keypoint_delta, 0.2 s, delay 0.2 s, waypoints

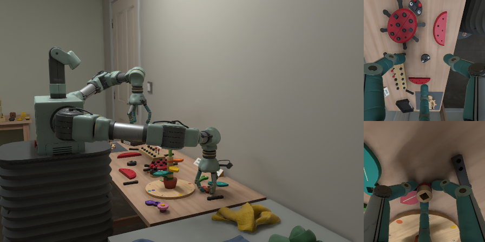R 122 535 1350, 0 100 0, -62 0 -78, 33, tips 0 -25 146, 21 12 146, -21 12 145. L -230 283 1670, 0 100 0, -53 0 -85, 81, tips 0 48 147, 42 -24 146, -42 -24 147. Base. Camera 549, 0 17 99, 100 -1 0

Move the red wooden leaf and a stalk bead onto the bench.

R500484500503499503498499496t500499500i500500500m499501500 L500500499498500497502500505t500500500i500500500m500500500 B500500500
